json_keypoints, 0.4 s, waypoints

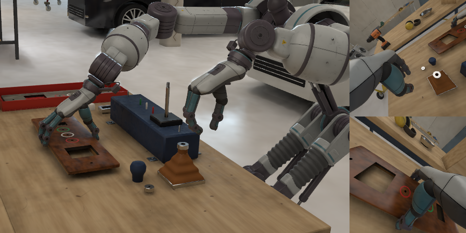R 947 207 22, 1 -1 -100, 98 18 1, 119, tips 22 -21 146, 30 143 144, 6 144 145. L 653 596 198, 0 0 -100, -98 -19 0, 32, tips 22 -32 153, 30 -84 155, 5 -84 154. Base. Camera 1107 1713 606, -30 -90 -31, -95 30 6
{"right": {"points": [946.2, 207.3, 141.5, 879.1, 193.9, 20.9, 1015.7, 219.3, 22.2], "thumb": [22.2, -21.0, 146.0], "index": [29.6, 143.3, 143.6], "middle": [5.7, 143.6, 144.8]}, "left": {"points": [653.1, 595.8, 317.7, 627.7, 591.2, 197.6, 679.2, 601.0, 197.8], "thumb": [21.5, -31.5, 153.0], "index": [30.3, -84.4, 154.6], "middle": [5.4, -84.4, 154.0]}, "base": [0.0, 0.0, 0.000]}

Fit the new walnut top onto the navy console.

{"right": {"points": [946.5, 207.6, 145.1, 879.2, 194.1, 24.6, 1015.9, 219.5, 25.7], "thumb": [23.8, 16.5, 153.1], "index": [28.7, 117.2, 151.7], "middle": [5.7, 128.6, 147.8]}, "left": {"points": [653.0, 596.0, 317.7, 627.4, 591.4, 197.6, 679.3, 601.3, 197.8], "thumb": [21.7, -31.6, 153.0], "middle": [5.4, -85.0, 154.1]}}
